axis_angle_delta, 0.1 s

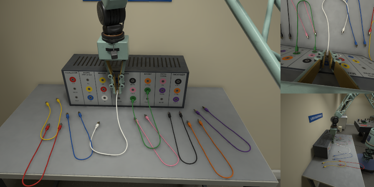R 786 382 123, 4 0 -100, 0 100 0, 12. Base. Camera -7 254 619, 84 2 -55, 3 -100 0

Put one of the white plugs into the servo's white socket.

position: 0.2 0.0 0.0; rotation: 0.17 -0.98 0.00 0.8; gripper: 0.0
base: 0.0 0.0 0.0
